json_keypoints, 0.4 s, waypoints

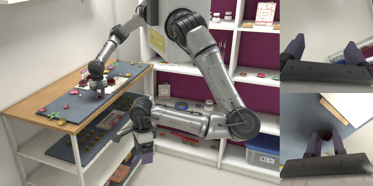R 345 -301 38, 0 0 -100, -99 -16 0, 29. L 266 363 112, 0 0 -100, 0 -100 0, 94. Base. Camera 462 1119 742, -22 -87 -45, -96 27 -4
{"right": {"points": [344.7, -300.4, 158.2, 369.0, -297.0, 38.2, 320.3, -304.7, 38.3]}, "left": {"points": [266.5, 363.0, 232.0, 266.5, 306.0, 112.0, 266.5, 420.0, 112.0]}, "base": [0.0, 0.0, 0.000]}

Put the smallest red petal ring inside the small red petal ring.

{"right": {"points": [344.5, -300.5, 153.5, 367.5, -297.1, 33.5, 321.8, -304.6, 33.5]}, "left": {"points": [267.0, 363.4, 232.5, 267.0, 306.4, 112.5, 267.0, 420.4, 112.5]}, "base": [0.0, -0.1, 0.001]}
